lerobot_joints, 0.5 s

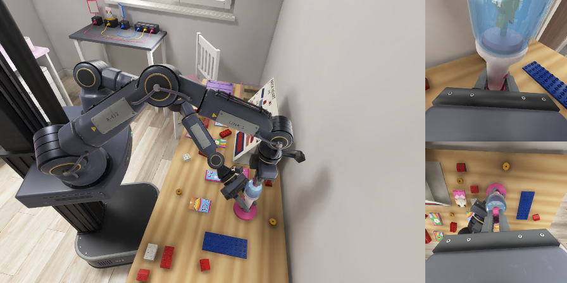R joints -16 61 -53 53 26 75 172, 631 -287 220, 0 0 -100, -21 -98 0, 11. L joints -11 105 43 45 -12 -5 117, 640 -299 51, 52 -75 -41, -82 -57 0, 33. Torso joints 552. Base. Camera 368 -629 794, 18 67 -72, 98 -17 8
{"right_j1.pos": -15.9, "right_j2.pos": 60.9, "right_j3.pos": -52.9, "right_j4.pos": 52.7, "right_j5.pos": 25.9, "right_j6.pos": 75.1, "right_j7.pos": 171.7, "right_grip.pos": 10, "left_j1.pos": -11.5, "left_j2.pos": 104.9, "left_j3.pos": 42.6, "left_j4.pos": 44.5, "left_j5.pos": -12.0, "left_j6.pos": -4.9, "left_j7.pos": 117.0, "left_grip.pos": 30, "t1.pos": 552.0, "forward.pos": 0.0, "left.pos": 0.0, "turn_left.pos": 0.0}

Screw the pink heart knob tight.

{"right_j1.pos": -16.1, "right_j2.pos": 61.0, "right_j3.pos": -53.2, "right_j4.pos": 52.7, "right_j5.pos": 25.9, "right_j6.pos": 75.0, "right_j7.pos": 172.5, "right_grip.pos": 42, "left_j1.pos": -11.2, "left_j2.pos": 105.1, "left_j3.pos": 42.9, "left_j4.pos": 44.9, "left_j5.pos": -12.0, "left_j6.pos": -5.8, "left_j7.pos": 117.0, "left_grip.pos": 73, "t1.pos": 552.0, "forward.pos": 0.0, "left.pos": 0.1, "turn_left.pos": 0.0}
